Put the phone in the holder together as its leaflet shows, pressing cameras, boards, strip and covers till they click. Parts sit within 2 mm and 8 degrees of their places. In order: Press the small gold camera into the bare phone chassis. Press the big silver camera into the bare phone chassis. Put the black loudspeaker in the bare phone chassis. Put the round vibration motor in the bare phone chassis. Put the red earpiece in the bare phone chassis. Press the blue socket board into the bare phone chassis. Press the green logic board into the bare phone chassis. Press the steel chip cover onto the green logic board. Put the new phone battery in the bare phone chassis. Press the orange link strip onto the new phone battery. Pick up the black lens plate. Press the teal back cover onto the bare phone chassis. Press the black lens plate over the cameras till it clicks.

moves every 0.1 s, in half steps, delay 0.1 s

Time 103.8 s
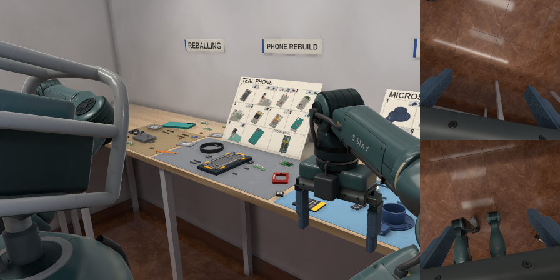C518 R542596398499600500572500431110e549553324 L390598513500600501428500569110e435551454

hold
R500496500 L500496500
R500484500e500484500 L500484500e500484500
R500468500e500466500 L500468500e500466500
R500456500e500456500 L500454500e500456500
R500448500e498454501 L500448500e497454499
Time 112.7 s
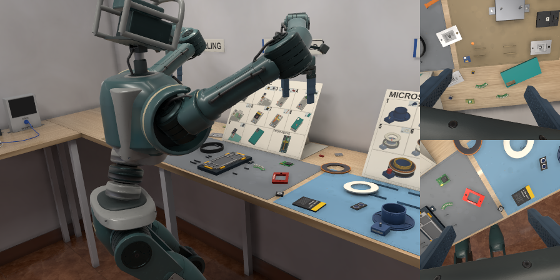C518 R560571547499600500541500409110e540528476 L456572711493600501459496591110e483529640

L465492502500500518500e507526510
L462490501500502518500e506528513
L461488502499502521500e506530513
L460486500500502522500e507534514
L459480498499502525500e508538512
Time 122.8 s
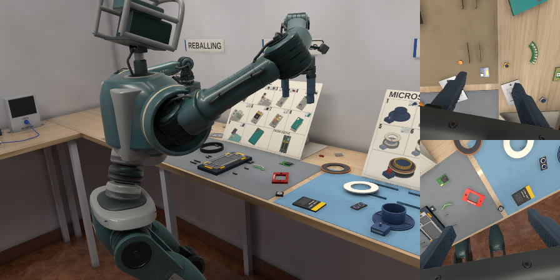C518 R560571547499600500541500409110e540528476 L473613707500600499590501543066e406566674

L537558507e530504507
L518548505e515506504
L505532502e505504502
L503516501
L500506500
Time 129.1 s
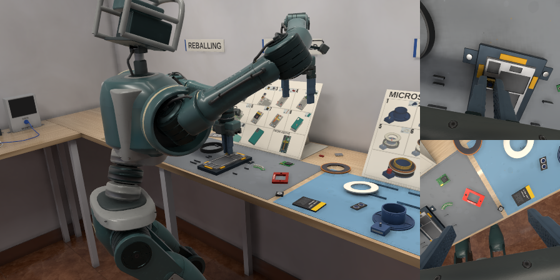C518 R560571547499600500541500409110e540528476 L507634615499600500566501425012e457572671

L500506500
L500506500
L500504500
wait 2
L498508501501500502500
L498512501
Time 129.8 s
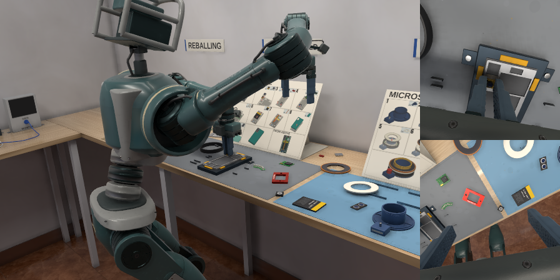C518 R560571547499600500541500409110e540528476 L507635615499600500566501425012e457573671

L496518502
L496522502499500503500
L496522502
hold
hold
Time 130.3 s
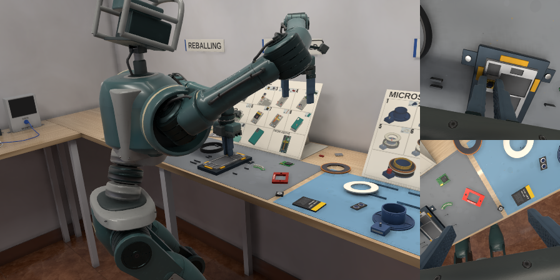C518 R560571547499600500541500409110e540528476 L507636615499600500566501424012e457573671

L498510501
L498502501500500500500
L500500500
L500500500500500500510
L500500500500500500506
hold
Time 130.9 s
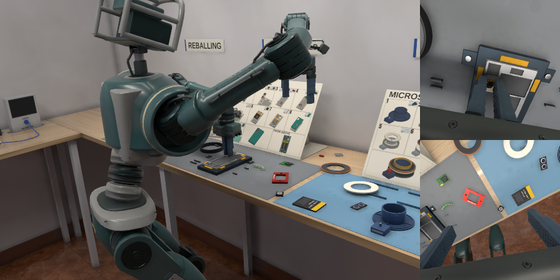C518 R560571547499600500541500409110e540528476 L507636615499600500566501424016e457573671

hold
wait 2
L501480502
L499458507
L495444531
L491442563500500500511
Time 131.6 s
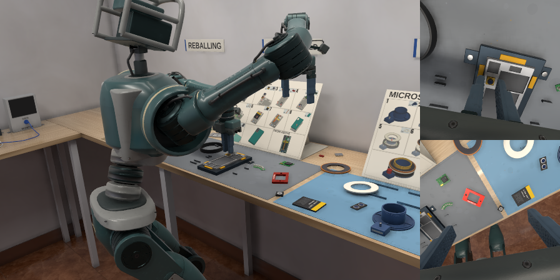C518 R560571547499600500541500409110e540528476 L507631616499600500566501424018e457571671

L485460596
L482484622e410486522
L478496633e411492515
L478500633e424496508
L478502633501496502500e437498504
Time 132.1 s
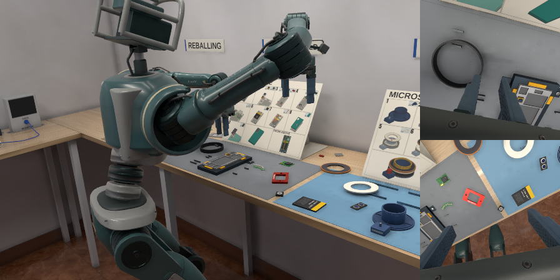C518 R560571547499600500541500409110e540528476 L503622643499600499566500425029e436566677

L480500632500490500500
L479500630498474501500
L479500630497458499500
L480502632497444499500
L489502628496438500500
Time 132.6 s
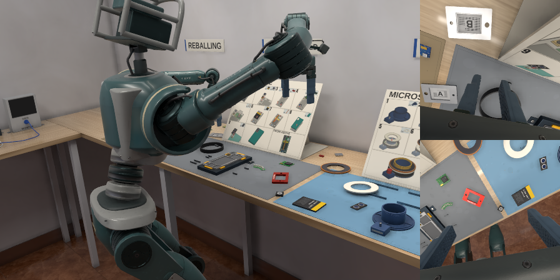C518 R560571547499600500541500409110e540528476 L498623679499600497579499438029e423566677

L521500615495438503500
L557500594495440503500
L585504556496448502500e614496491
L598510523498460501500
L580520505501474502500
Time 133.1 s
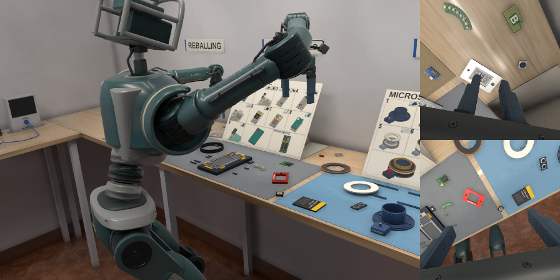C518 R560571547499600500541500409110e540528476 L507623707500600491599499489029e440567676

L551536499501484502500
L526534498
L511522499
L504510498
hold
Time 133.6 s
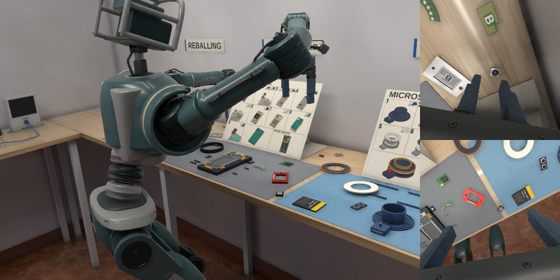C518 R560571547499600500541500409110e540528476 L519630708501600491600499502029e455570672

hold
hold
L506518499500498500500
L513536498
L513546498
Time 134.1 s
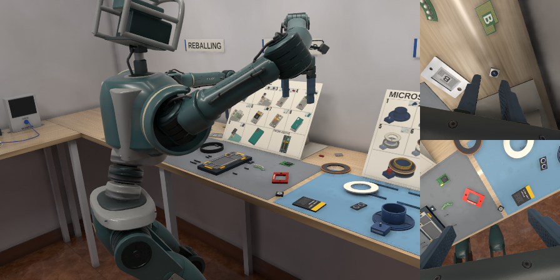C518 R560571547499600500541500409110e540528476 L520631708501600491600499503029e456570672

L507546501
L503534501
L502516499
L502506499
hold
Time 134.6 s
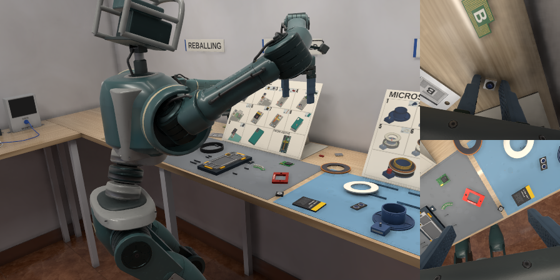C518 R560571547499600500541500409110e540528476 L521641707501600491600499503029e460575670

hold
L500500500500502500500
L500496500
L500494500499502498500
hold
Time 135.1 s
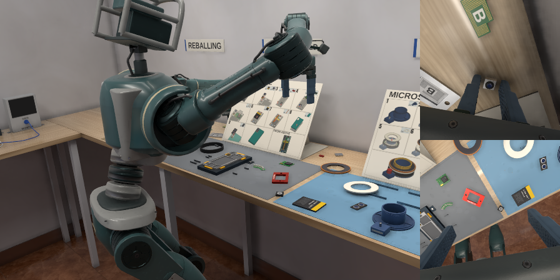C518 R560571547499600500541500409110e540528476 L522641707501600492600500502029e460575670

hold
hold
L500500500500500500471
hold
hold
hold
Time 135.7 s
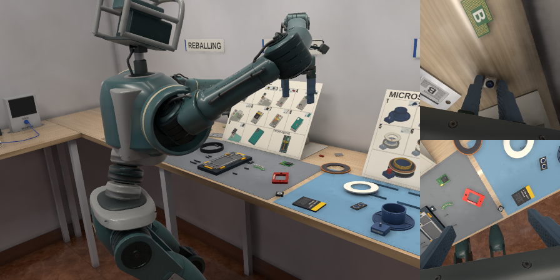C518 R560571547499600500541500409110e540528476 L522640707501600491600499502023e459574670

hold
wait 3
L500482500
L497460499
L485436496
L466424490
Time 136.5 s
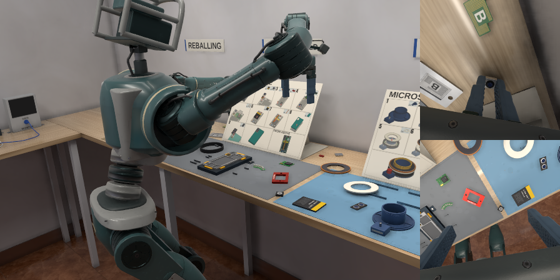C518 R560571547499600500541500409110e540528476 L521637707501600491600499502016e458572671

L432438480
L404462472
L391482460
L397494444
L430500416
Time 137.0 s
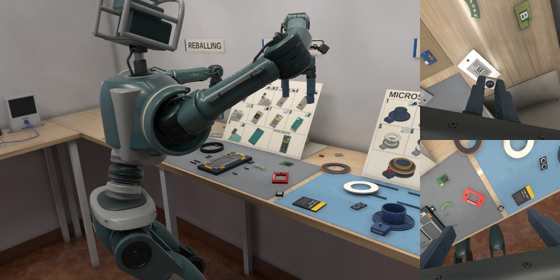C518 R560571547499600500541500409110e540528476 L502622701502600492600498502016e431567677

L470502390499502503500
L507502378501512502500
L531502378502524499500
L540502378502536499500e543496506
L541502380504546498500e556492506
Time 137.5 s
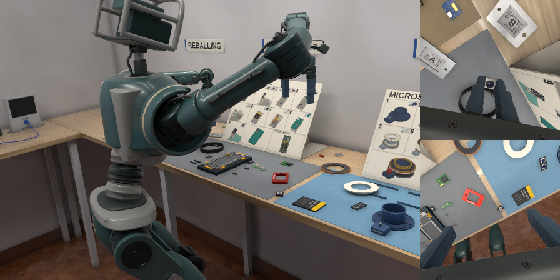C518 R560571547499600500541500409110e540528476 L495622673501600493600499493016e419567677

L541500380504552498500
L538500379504554498500
L538500379504554498500
L539502380504554500500
L536510391503544501500
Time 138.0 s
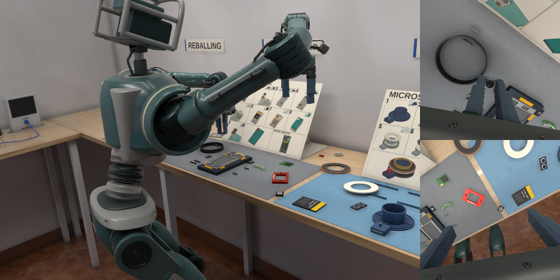C518 R560571547499600500541500409110e540528476 L505622640500600498585499447016e439566676

L530520407502534499500
L519534439500522500500
L510544471500512500500e530510488
L503538492e509508496
L502522499
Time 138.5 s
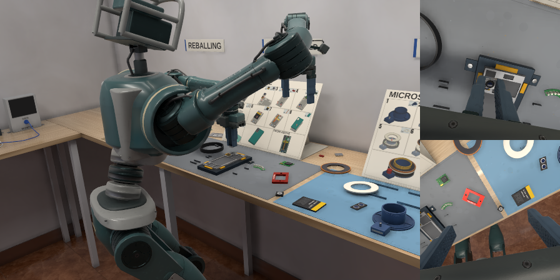C518 R560571547499600500541500409110e540528476 L512629619498600500566501425016e458569671

L500510500500500500500
hold
hold
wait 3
L499504503498500501500
L497510504496500502500
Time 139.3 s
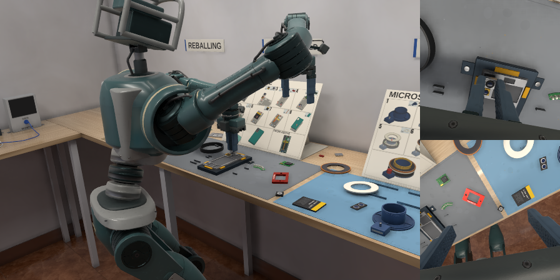C518 R560571547499600500541500409110e540528476 L512632619499600500566501425016e458570671

L496512502497500504500
L498510501
L500506500
L502504499
L500504500
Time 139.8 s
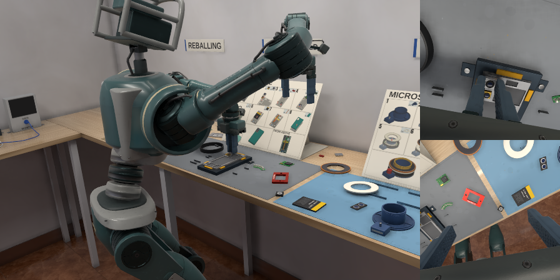C518 R560571547499600500541500409110e540528476 L511635619497600498566501425016e458572671

hold
hold
L498506501
L498512501
L496518502499500503500
L496522502
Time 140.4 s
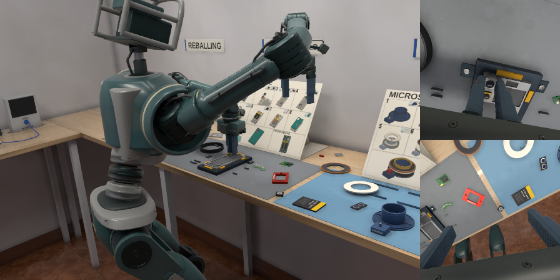C518 R560571547499600500541500409110e540528476 L512635619497600498566500425016e458572671

hold
hold
hold
L498510501500500500500
L499502503
L501500502
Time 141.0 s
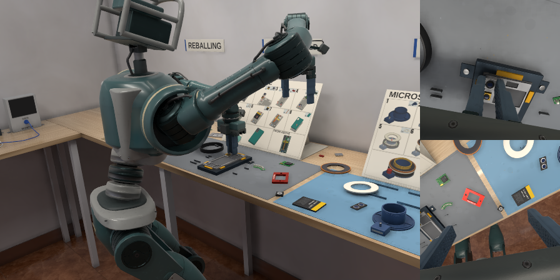C518 R560571547499600500541500409110e540528476 L512636619497600498566500425016e458572671

L501500502502500499510
L501500502502500499506
hold
hold
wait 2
L500480500
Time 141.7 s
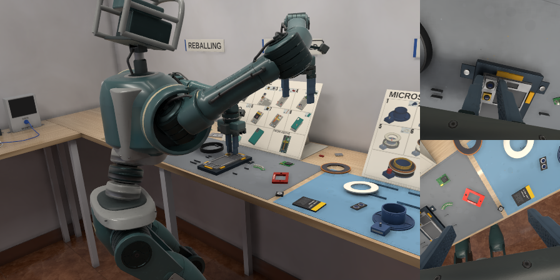C518 R560571547499600500541500409110e540528476 L512636619497600498566501425022e458572671

L499460498
L500448500501500497500
L500446500503500496500
L500460500
L500478500
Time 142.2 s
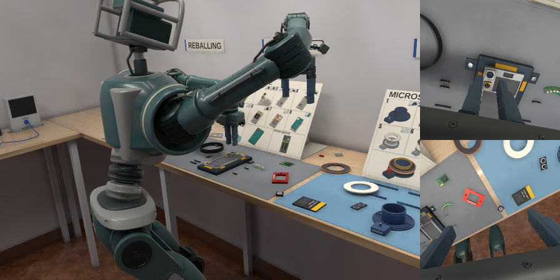C518 R560571547499600500541500409110e540528476 L512625619499600499566500425022e457568671

L500492500
hold
hold
R500502500
R499510498500506500500
R496524495498516501500e508520494
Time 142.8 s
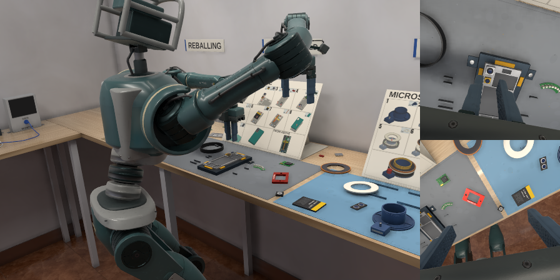C518 R560571547499600500541500409110e540528476 L512622619499600500566500425022e457567671

R494538492498526501500e516534492
R491548491498534501500e518546487
R488556488498542501500e519552484
R487560486498546501500e517558480
R488558484500550500500e514560478
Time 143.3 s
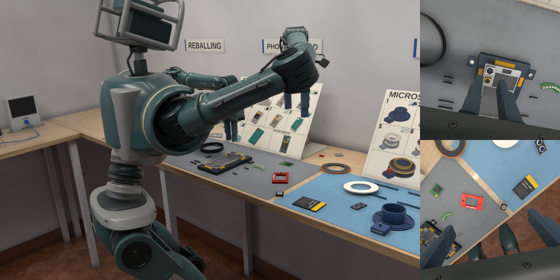C518 R558582545498600498515499401110e543538473 L512622619499600500566500425022e457567671

R487554482501550497500e508558476
R487548482501546497500e505552478
R488538486501540497500e502544477
R492528488502532499500e500534482
R495518494502520499500e499520489
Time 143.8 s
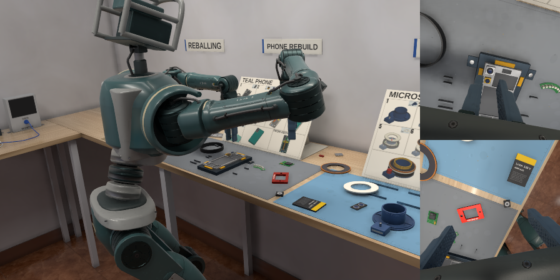C518 R554596540500600499472499404110e546552467 L512622619499600500566500425022e457567671

R498508496
hold
R500500500500500500500
hold
R500500500500500500460
R494512496500500500460
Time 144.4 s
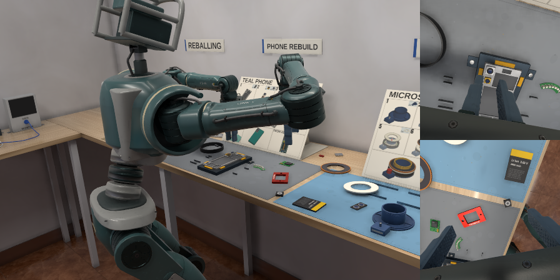C518 R554598539500600500463500407110e545555465 L512622619499600500566501425022e457567671

R488528490500498500460
R480552481500496500460
R472574474500494500460
R468588471500494500460
R469590473500494500463
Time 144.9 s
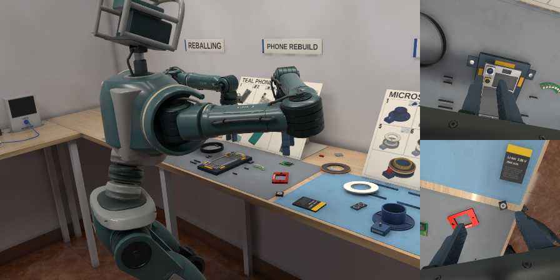C518 R549609536500600500466500406070e544560461 L512622619499600500566500425022e457567671

R474580479500494500500
R485564487
R496544495
R499526498
R500510500
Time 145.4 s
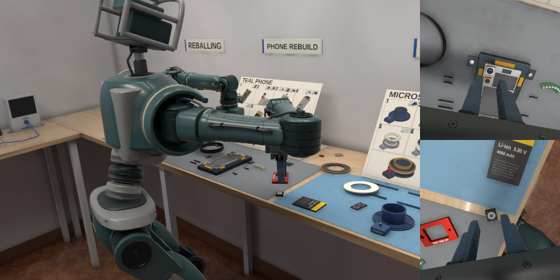C518 R544628531500600500469500405033e541568456 L512622619499600500566500425022e457567671

R500502500
hold
hold
R495518503e503500505
R488536503498500501500
R488546503
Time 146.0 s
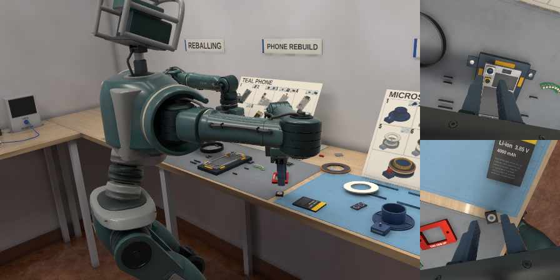C518 R543631531500600500469500405033e542569456 L512622619499600500566501425022e457567671

R490546503
R496532502
R500516500
R500506500
R500502500
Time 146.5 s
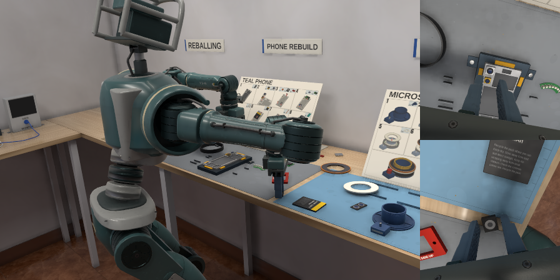C518 R541640531500600499469499405033e542572458 L512622619499600500566501425022e457567671

hold
hold
R500504500
R500506500
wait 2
R500500500500498500500
R502494499
hold
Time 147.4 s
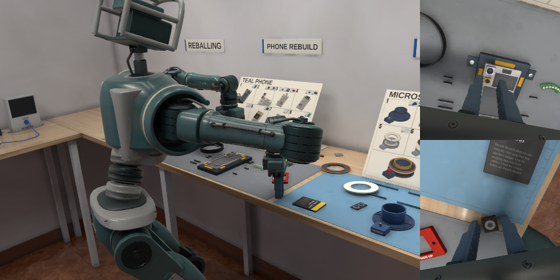C518 R541641531500600500470500405033e542572457 L512623619499600500566501425022e457567671

hold
hold
R500500500500500500467
hold
hold
hold
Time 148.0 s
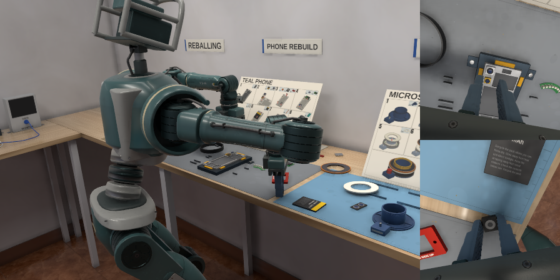C518 R541640531500600500470500405023e542572457 L512622619499600500566501425022e457567671

hold
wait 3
R500480500 L502500517500502500500
R496458502500498500500 L503500538500506500500
R487436515500490500500 L504500563500510500500
R474426533500480500500 L506500580500512500500
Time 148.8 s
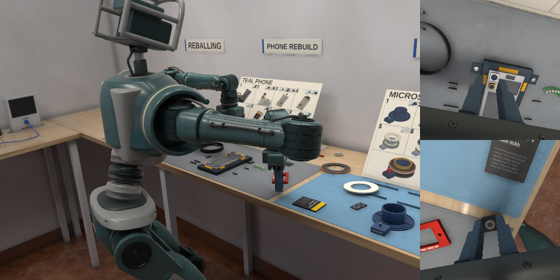C518 R541636531500600500471500404020e542570457 L512622623499600500564500423022e455567672

R450442562498468501500e534472570 L507500588500514500500e460494513
R430466588498458501500e543480606 L507500586502514499500e467492510
R421486599500450500500e538492624 L507500572502510499500
R418496600500446500500e529500633 L505500555500508500500
R418500600500446500500e513502641 L504500536500506500500
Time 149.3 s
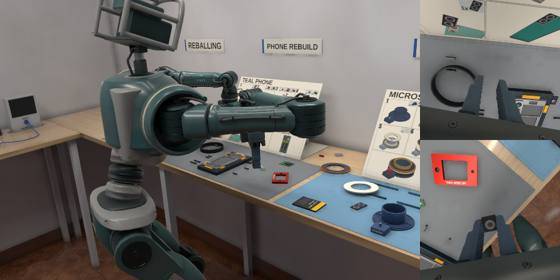C518 R524623552500600499509499400020e550565478 L514623646499600500554500416022e445566675

R419502602501446502500e501500638 L501500520
R419502602501446502500 L499500507
R420502600501450502500 L501498502
R426510590503460501500
R438520577503470501500
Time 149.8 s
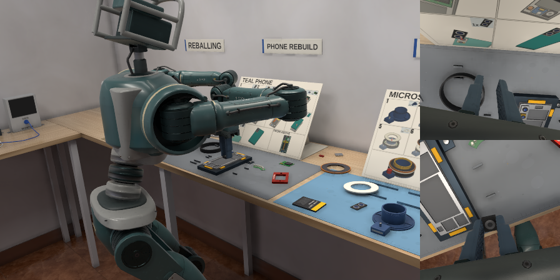C518 R502623580500600499555499416020e549565517 L514622650499600500553500415022e444566675

R460536551500480500500
R483544524500488500500
R496536506
R500522500
R500510500
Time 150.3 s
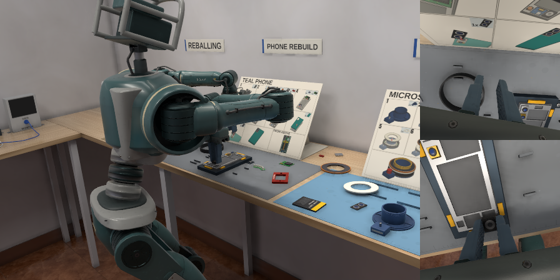C518 R495632589500600499566500425020e543570531 L515622650499600500553500415022e444566675

hold
hold
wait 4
R503506501500498500500
R503510501
R501510502500498500500
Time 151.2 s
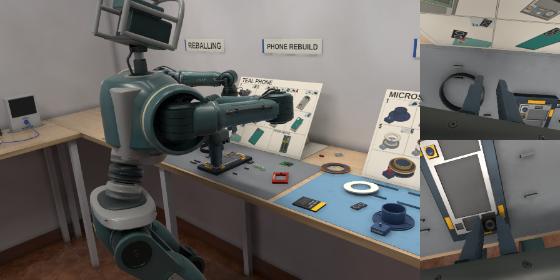C518 R495633589500600499566500425020e543571531 L514622650499600500553500415022e444566675

R501508502
R500508500
R500508500
hold
hold
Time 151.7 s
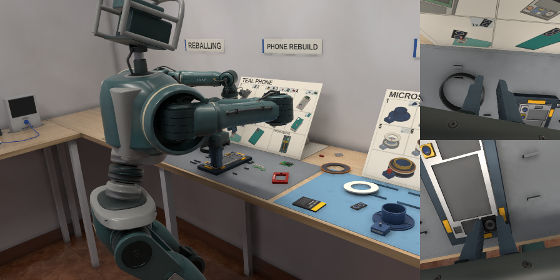C518 R495636589500600500567500425020e543572531 L514622650499600500553500415022e444566675

hold
R502500499500500500510
R502500499500500500506
R500500500
hold
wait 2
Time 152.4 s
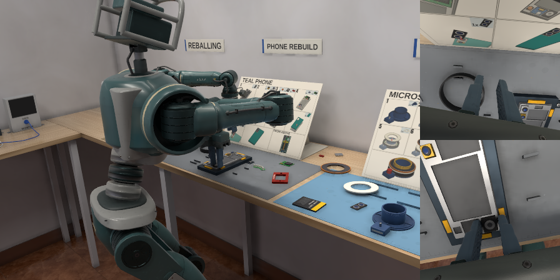C518 R495636589500600500567500425026e543572531 L514622650499600500553500415022e444566675

R500480500
R502460495500504500500
R514446475500524500500
R526442454500548500494
R541458433500568500500
R549480418500582500500
